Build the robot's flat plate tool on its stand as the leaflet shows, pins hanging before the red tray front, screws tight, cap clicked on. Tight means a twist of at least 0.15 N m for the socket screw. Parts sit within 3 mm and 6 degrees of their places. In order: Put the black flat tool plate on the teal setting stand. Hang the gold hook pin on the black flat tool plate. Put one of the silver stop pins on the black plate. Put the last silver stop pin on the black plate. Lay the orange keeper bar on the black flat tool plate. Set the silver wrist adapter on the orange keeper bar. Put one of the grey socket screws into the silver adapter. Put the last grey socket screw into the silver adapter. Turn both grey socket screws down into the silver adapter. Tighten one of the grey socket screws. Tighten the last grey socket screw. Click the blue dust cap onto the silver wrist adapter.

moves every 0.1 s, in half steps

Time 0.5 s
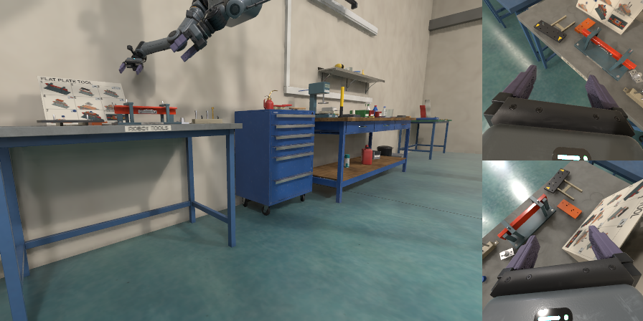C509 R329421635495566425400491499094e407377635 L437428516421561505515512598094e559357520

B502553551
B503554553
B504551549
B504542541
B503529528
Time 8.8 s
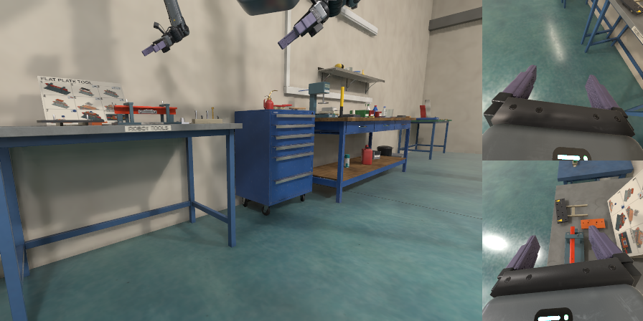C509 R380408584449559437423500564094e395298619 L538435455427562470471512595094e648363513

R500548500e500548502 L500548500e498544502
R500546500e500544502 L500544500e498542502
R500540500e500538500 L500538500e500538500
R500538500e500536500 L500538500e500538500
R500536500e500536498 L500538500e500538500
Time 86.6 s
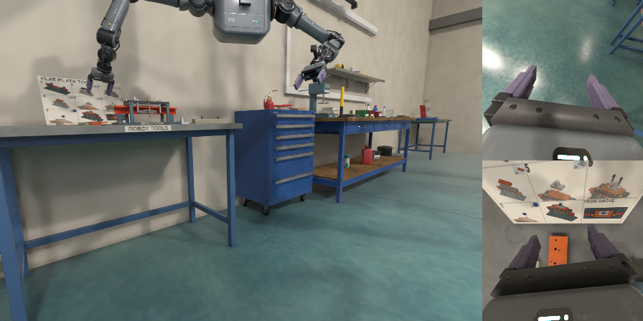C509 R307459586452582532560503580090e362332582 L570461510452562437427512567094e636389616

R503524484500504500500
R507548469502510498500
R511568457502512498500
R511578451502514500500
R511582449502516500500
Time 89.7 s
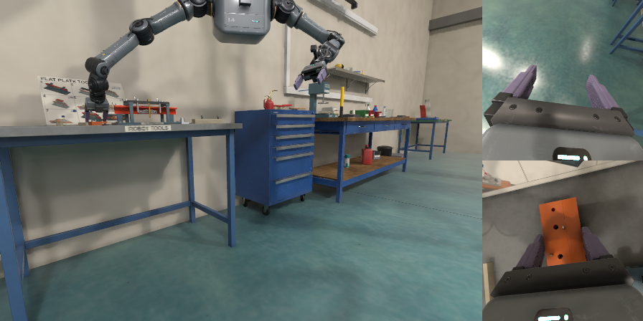C509 R310498569461582542574500568069e378388571 L570461510452562437427512567094e636389616

R500500500500500500490
R500500500500500500490
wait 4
R502474502500502500500
R507446504500506500500
R515422507500516500500
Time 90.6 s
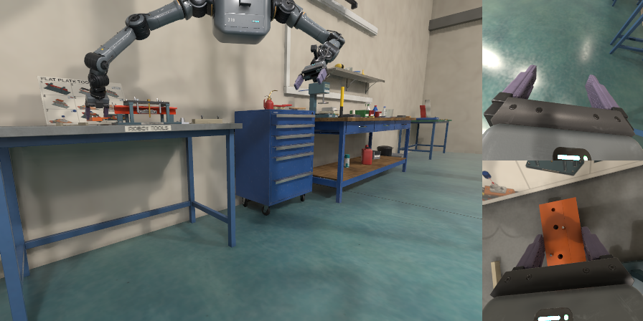C509 R311491570462582543576501565069e373380574 L570461510452562437427512567094e636389616

R535416510500526500500
R547420510500534500500
R550428513502536498500
R550436515502538498500
R552446513500538500500
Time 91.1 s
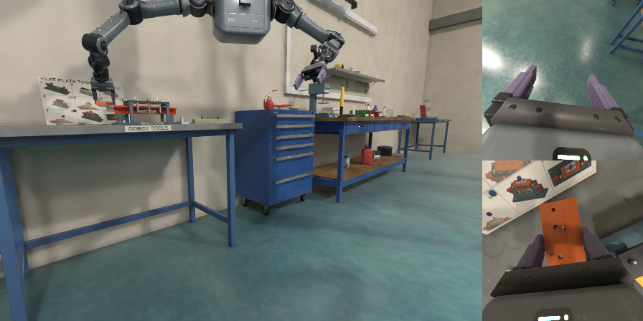C509 R324472573478582553592500538069e364361577 L570461510452562437427512567094e636389616

R552456513500538500500
R552464513502538500500
R552468513502536500500
R553470511500536500500
R551470511500538498500
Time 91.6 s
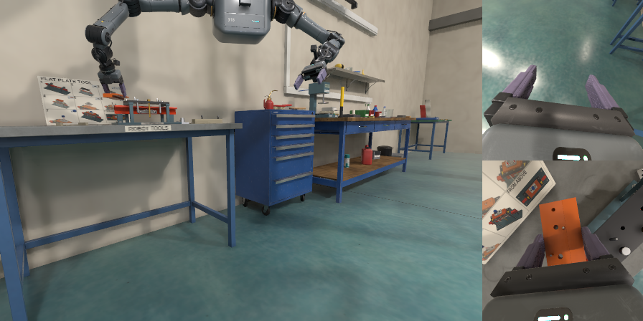C509 R339463576497582557600501505069e362351579 L570461510452562437427512567094e636389616

R551470511500538498500
R553476511500536500500
R553482509500536500500
R553486509502538500500
R551488509500538500500
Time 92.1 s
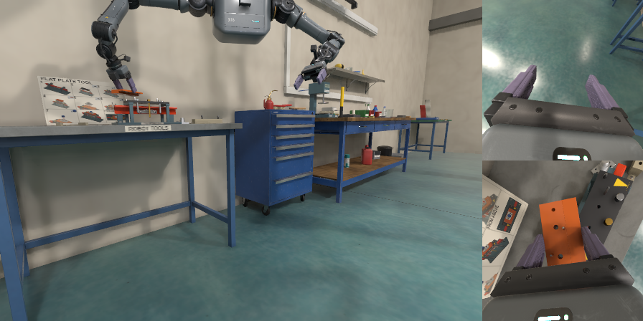C509 R353458579517582555595501470069e362341579 L570461510452562437427512567094e636389616

R549492509500536500500
R551494509500536498500
R552496507500536498500
R552494507500536500500
R550496507500536500500
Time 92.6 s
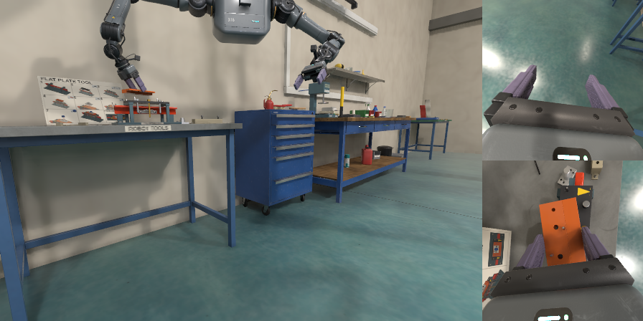C509 R368457581534582545580500440069e362333581 L570461510452562437427512567094e636389616

R547500508500536500500
R540506506500530498500
R530510502500522498500
R516506499500512500500
hold
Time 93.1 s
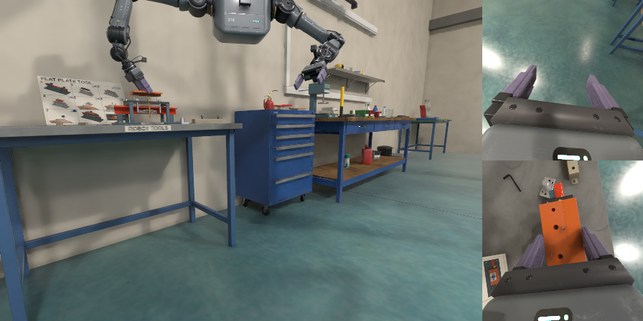C509 R376459583543582537565500424069e362331583 L570461510452562437427512567094e636389616

hold
hold
R500498500
R500502502
R500508502
R500514502
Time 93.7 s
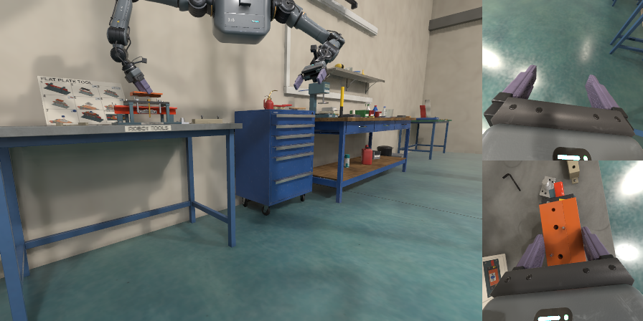C509 R376461583543582537565500424069e362331583 L570461510452562437427512567094e636389616

R500514500
R498516500
R498520500
R500522500
R498518500
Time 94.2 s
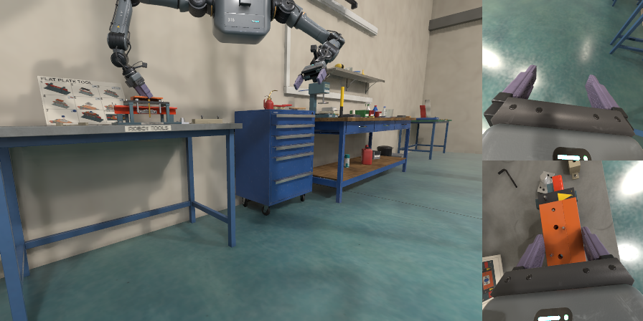C509 R376467583543582537565500424069e361337582 L570461510452562437427512567094e636389616

R500512500
hold
hold
R500504500500500500514
hold
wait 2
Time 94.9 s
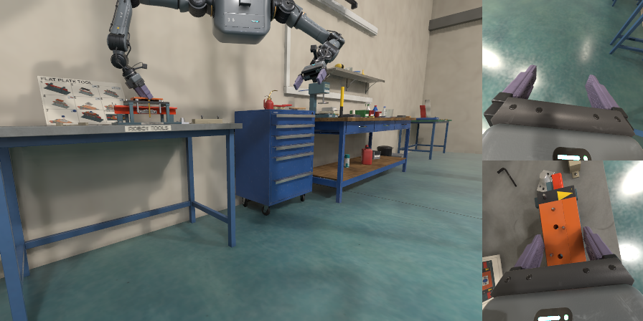C509 R376468583543582538565500424082e361338582 L570461510452562437427512567094e636389616

hold
hold
R500496500
R500480500
R500464500
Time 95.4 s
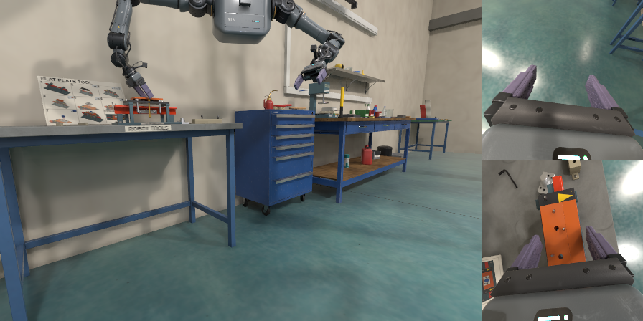C509 R376465583543582538565500424083e361337582 L570461510452562437427512567094e636389616

R498458500
R500464500
R500478500
hold
hold
hold
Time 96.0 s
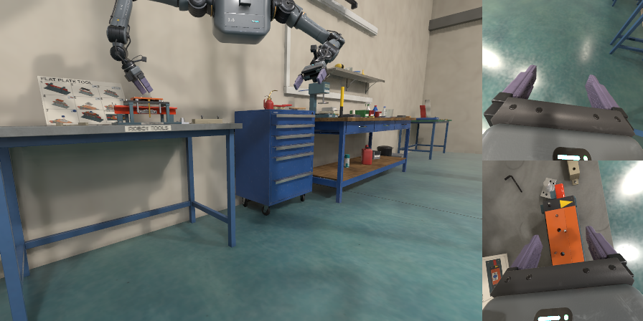C509 R376459583543582538565500424083e362330583 L570461510452562437427512567094e636389616

R500500500 B502503499
B505510495
B510520489
B516530483
B521539478
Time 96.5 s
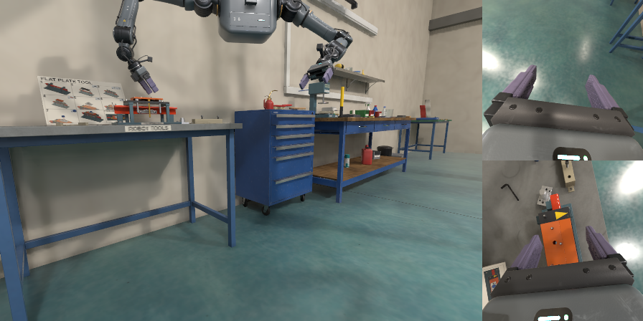C509 R385459585545582536562500422083e369330585 L576461504450562439430512570094e644389609

B525546474
B528551471
B531555469
B532556468
B531555469
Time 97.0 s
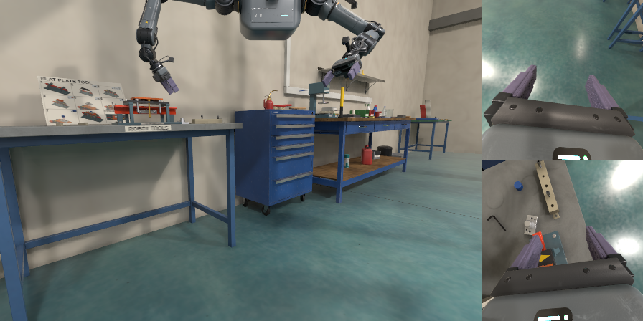C509 R414459587549582531553500415083e397330589 L594461485443562445438512578094e672389582

B529553470
B526549473
B523542476
B519534480
B514525485
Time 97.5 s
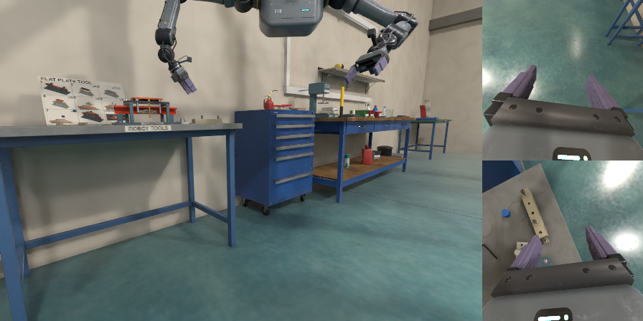C509 R436459586551582526545500411083e421330590 L606461468438562451446512583094e695389556

B508516492
hold
hold
hold
hold
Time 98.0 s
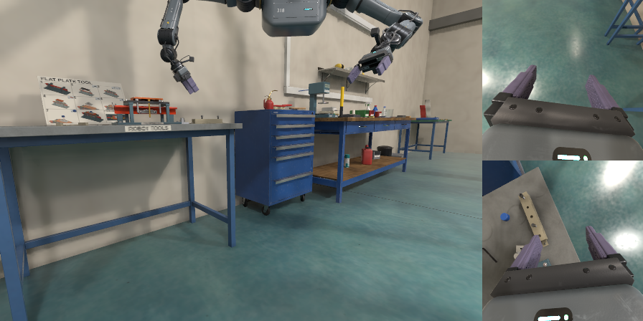C509 R438459586551582526544500410083e425330590 L607461467438562451446512584094e698389552

hold
hold
R500500502500498500470
R496500509502490500500
R490500516504480499500
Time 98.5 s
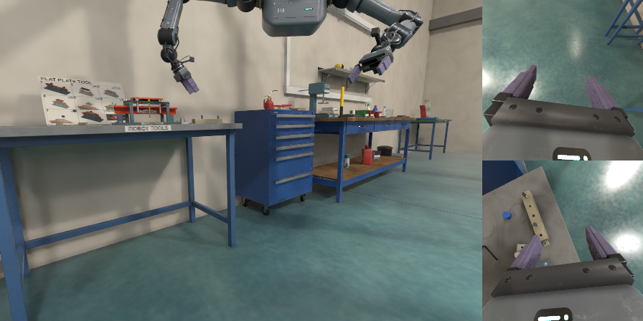C509 R438459588550582529549501413083e425330590 L608461467438562451446512583094e698389552

R487498524504470499500
R485498530504464499500
R485500532506464499500
R483500531506464499500
R482500529506462499500
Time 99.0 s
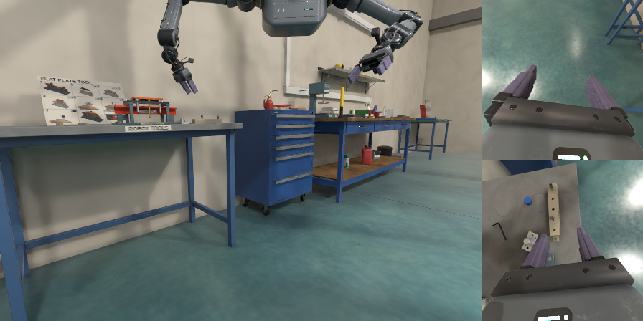C509 R433458596538579548575504434053e424334588 L608461467438562451446512583094e698389552

R482500529506462499500
R481498531506464499500
R482498529506464499500
R482498529506462499500
R483500529506462499500
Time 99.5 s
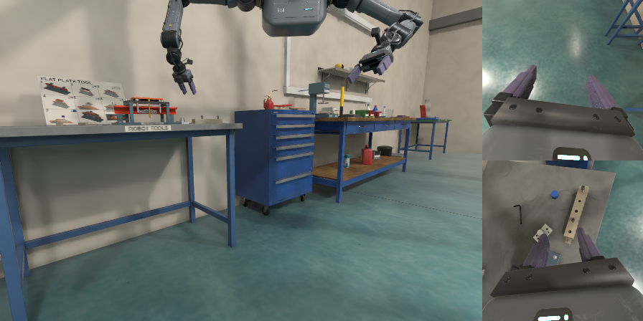C509 R428458604519576562593506464053e424337587 L608461467438562451446512583094e698389552

R482500529506464499500
R480498526506464499500
R480498526506464499500
R480498526506464499500
R482498527506462499500
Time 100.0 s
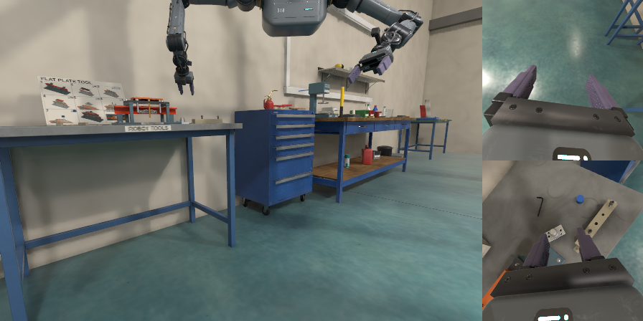C509 R423458611496572569600506499053e424338587 L608461467438562451446512584094e698389552

R482498527506462499500
R480500526506464499500
R478500524506464499500
R481498522506462499500
R483498523506462499500
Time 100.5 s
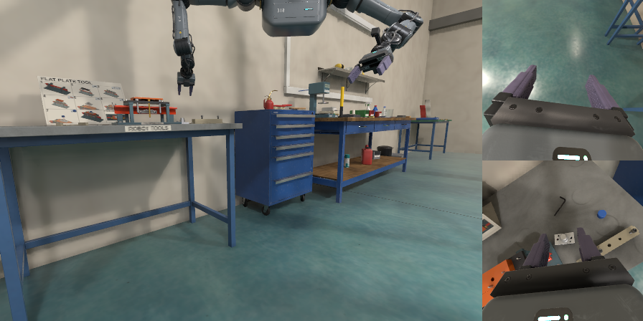C509 R417457618472568568594504534053e424339587 L608461467438562451446512584094e698389552

R482500525504464499500
R480500524504464501500
R479504522506464501500
R481516521506464499500
R486548517504470499500
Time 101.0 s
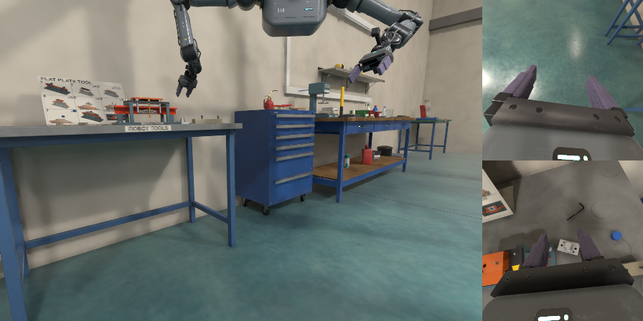C509 R412460624451565558577501564053e424342588 L608461467438562451446512584094e698389552

R491580512502480498500
R496598507502488500500
R497600503
R500586500500498500500
R500564498500498500500
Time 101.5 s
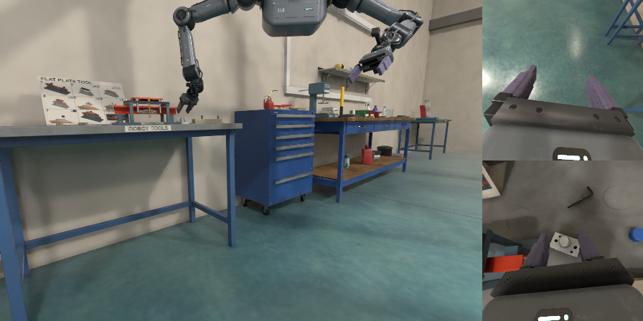C509 R411485626446564555571500570053e427365592 L608461467438562451446512583094e698389552

R500534498498498500500
R500510500
R498500500
hold
hold
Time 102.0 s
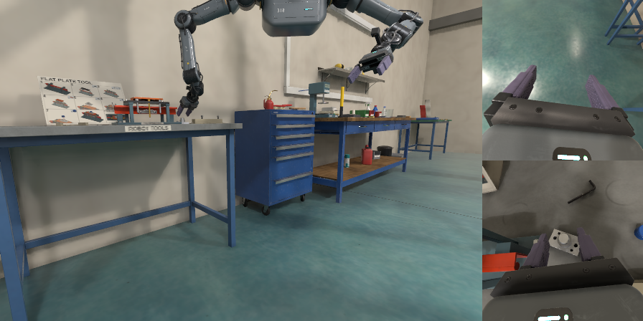C509 R411487626446564554571500570053e429368593 L608461467438562451446512583094e698389552

hold
R497510503
R492522507
R492526510
R492524509500498500500
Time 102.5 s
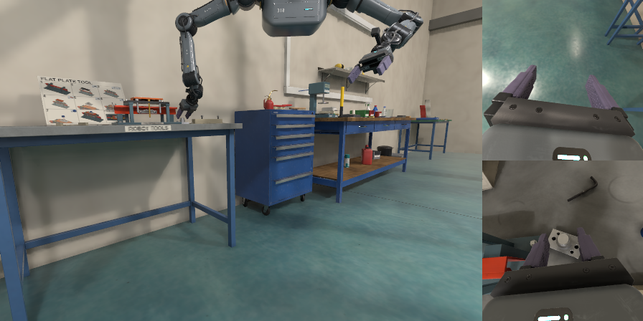C509 R409492627446564554571500570053e430371594 L608461467438562451446512584094e698389552

R492524509
R494522507
R497512503
R498504500
hold
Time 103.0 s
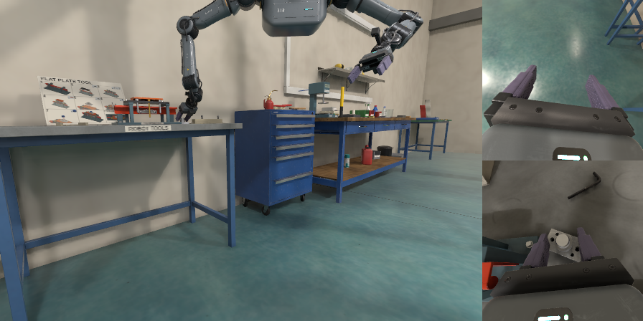C509 R408496628446564554570500571053e431375594 L608461467438562451446512584094e698389552

R500500500500500500460
R500500500500500500460
R500500500500500500460
hold
R500500500500500500460
R500500500500500500466
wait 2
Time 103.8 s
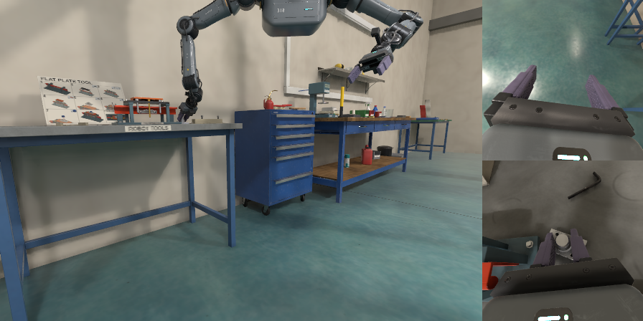C509 R408496628446564554570500571030e431375594 L608461467438562451446512584094e698389552

hold
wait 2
R500474500
R497446495
R485424486500496500500
R478416479502494500500
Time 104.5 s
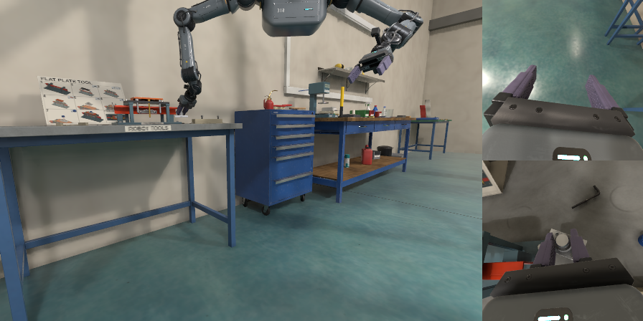C509 R406483626445564553569500572030e428365593 L608461467438561451446512584094e698389552

R472412469502490500500
R465414462500488500500
R457422452500486500500
R451430444500484500500
R446442437500482500500
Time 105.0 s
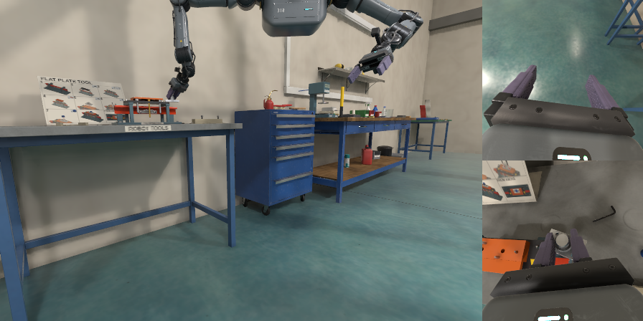C509 R395462613438564545559500581030e424343588 L608461467438561451446512584094e698389552

R439452432500480500500
R436466427500478502500
R433478424500478502500
R433490422500478500500
R435496423500478500500
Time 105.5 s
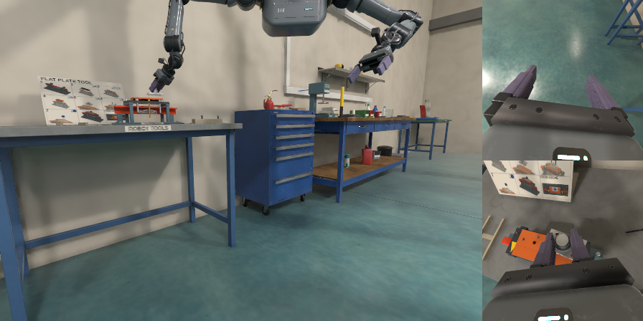C509 R377455593430564532541500591030e424334586 L608461467438562451446512583094e698389552

R446502435500480500500
R461506453500484500500
R479506475
hold
hold
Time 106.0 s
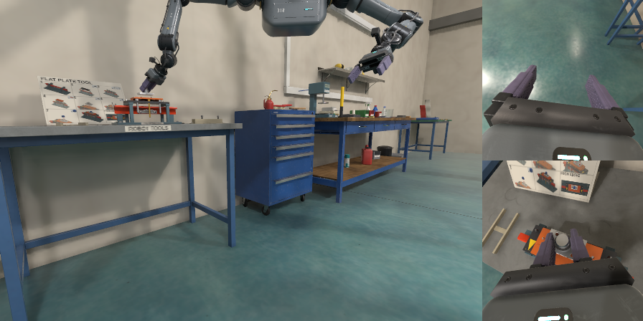C509 R370456584428564525533500594030e424336586 L608461467438562451446512584094e698389552

hold
R502504500
R502512502500498500500
R502516502
R502514502
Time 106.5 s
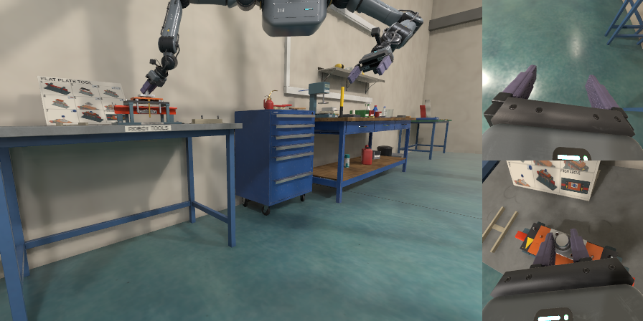C509 R371459584427564525532500595030e424338586 L608461467438562451446512584094e698389552

R500512500
R500514500
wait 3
R500502500500500500515
hold
hold
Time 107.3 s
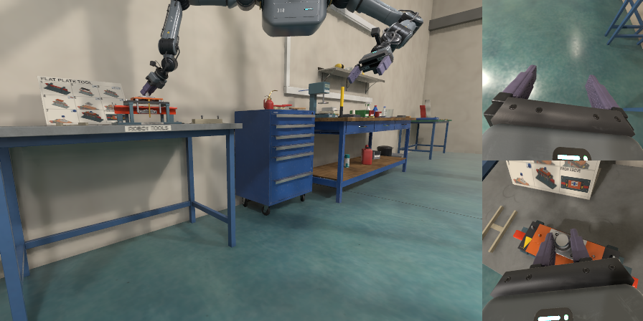C509 R371461584427564525532500595031e424340586 L608461467438562451446512584094e698389552

hold
R500502500
hold
R500486500
R500462500
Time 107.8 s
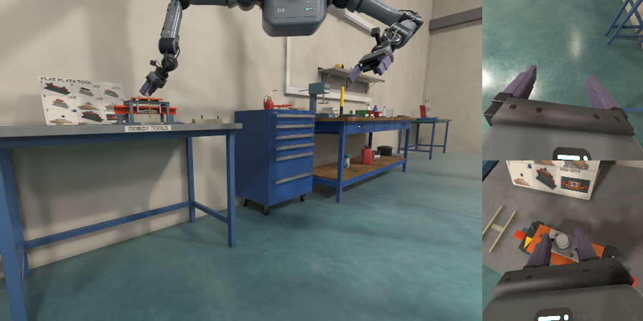C509 R371459584427564525532500595046e424339586 L608461467438562451446512584094e698389552

R509450504499500496482
R530460515496500489500
R553488530494500482500
R573518540491502474500
R585536543490502469500
